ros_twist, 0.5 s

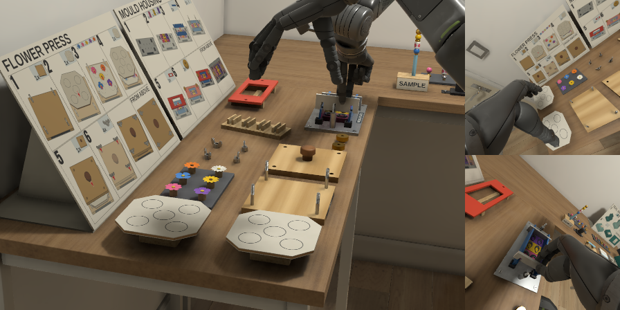R 475 -211 874, 1 -3 -100, -6 -100 3, 0, tips 15 39 124, 25 54 126, 6 55 125, -10 43 56, -22 42 51. L 499 307 1058, 0 0 -100, -100 0 0, 96, tips 15 12 123, 21 -106 124, 4 -106 125, -13 -107 122, -28 -104 102. Base. Camera 333 1354 1340, 23 -90 -37, -97 -25 3

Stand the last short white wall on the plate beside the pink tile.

right_twist: {linear: {x: 0.009, y: 0.001, z: -0.004}, angular: {x: 0.00, y: 0.00, z: 0.00}}
right_gripper: {position: 0.000}
right_thumb: {thumb_x: 0.000, thumb_y: 0.000, thumb_z: 0.000}
right_index: {index_x: 0.000, index_y: 0.000, index_z: 0.000}
right_middle: {middle_x: 0.000, middle_y: 0.000, middle_z: 0.000}
right_ring: {ring_x: 0.000, ring_y: 0.000, ring_z: 0.000}
right_little: {little_x: 0.000, little_y: 0.000, little_z: 0.000}
left_twist: {linear: {x: 0.001, y: 0.000, z: 0.000}, angular: {x: 0.00, y: 0.00, z: 0.00}}
left_gripper: {position: 0.096}
left_thumb: {thumb_x: 0.000, thumb_y: 0.000, thumb_z: 0.000}
left_index: {index_x: 0.000, index_y: 0.000, index_z: 0.000}
left_middle: {middle_x: 0.000, middle_y: 0.000, middle_z: 0.000}
left_ring: {ring_x: 0.000, ring_y: 0.000, ring_z: 0.000}
left_little: {little_x: 0.000, little_y: 0.000, little_z: 0.000}
cmd_vel: {linear: {x: 0.000, y: 0.000}, angular: {z: 0.000}}
